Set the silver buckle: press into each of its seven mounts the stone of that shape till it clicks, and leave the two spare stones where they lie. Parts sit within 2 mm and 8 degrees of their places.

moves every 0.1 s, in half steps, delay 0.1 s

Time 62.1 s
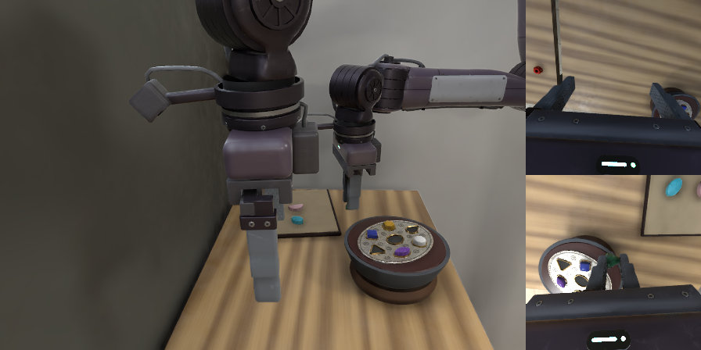C526 R538589392500600501497499600018e624543409 L499556320500600500509500600110e538460264

R522502416498498499500
R518512437
R512520461
R508522481
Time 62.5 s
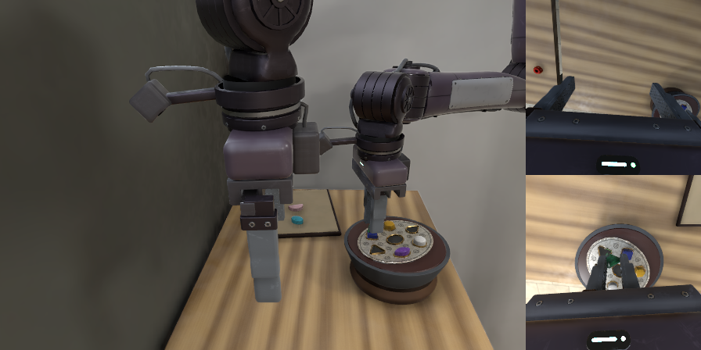C526 R542589374500600501496499600018e622544411 L499556320500600500509500600110e538460264

R505518496
R504510502
hold
hold
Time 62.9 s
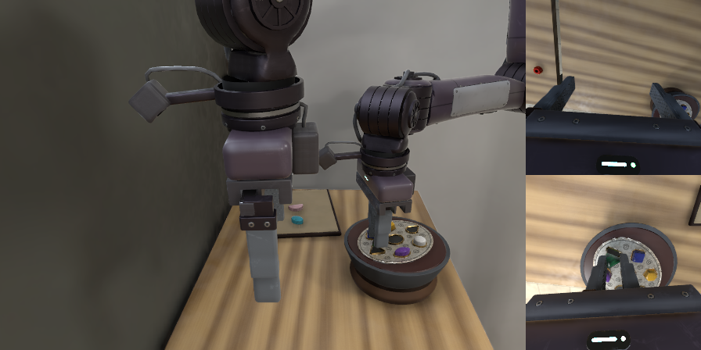C526 R543593371500600500496500600018e621544413 L499556320500600500509500600110e538460264

hold
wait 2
R500500504
hold
hold
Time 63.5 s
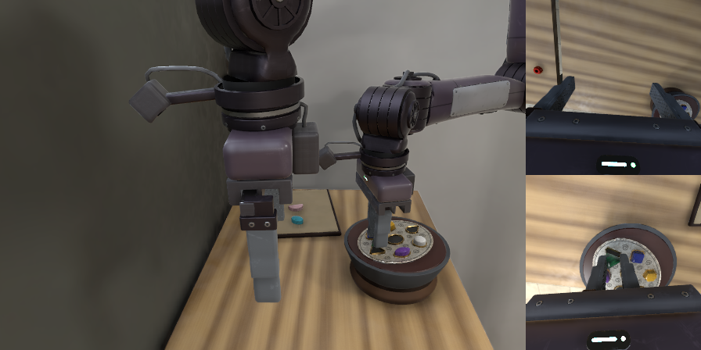C526 R542594372500600500496500600018e621544413 L499556320500600500509500600110e538460263

R504498502
hold
R504500502
R502506501
R502512501500498500500
R502512501
